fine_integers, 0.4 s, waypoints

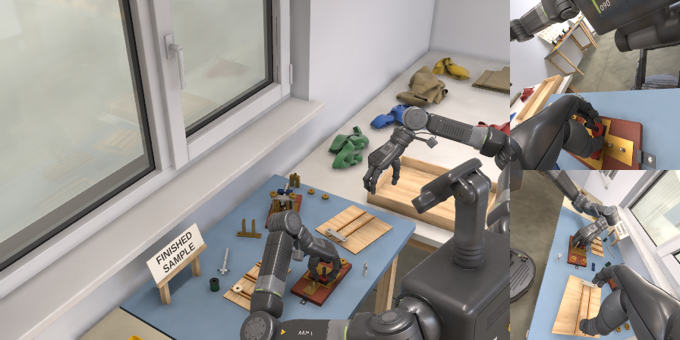R 448 -266 190, 0 0 -100, 26 96 0, 69, tips 15 5 125, 24 88 125, 6 89 125, -10 40 66, -22 39 59. L 409 34 40, -2 -3 -100, 59 81 -3, 20, tips 13 -28 124, 23 -63 125, 6 -64 125, -10 -43 56, -22 -42 51. Base. Camera -361 931 1167, 64 -54 -54, -67 -75 -4
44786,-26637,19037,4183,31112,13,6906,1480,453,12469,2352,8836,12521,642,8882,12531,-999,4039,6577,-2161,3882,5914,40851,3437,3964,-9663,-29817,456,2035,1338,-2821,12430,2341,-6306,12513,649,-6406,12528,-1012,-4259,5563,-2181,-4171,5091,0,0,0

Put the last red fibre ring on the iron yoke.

44821,-26644,19023,4183,31114,2,6930,1484,462,12471,2349,8854,12520,634,8834,12530,-1000,4039,6586,-2105,3895,5862,40836,3417,3786,-9658,-29787,476,2021,1353,-2742,12429,2328,-6420,12533,672,-6520,12552,-1046,-4206,5607,-2111,-4082,5177,0,-1,-1
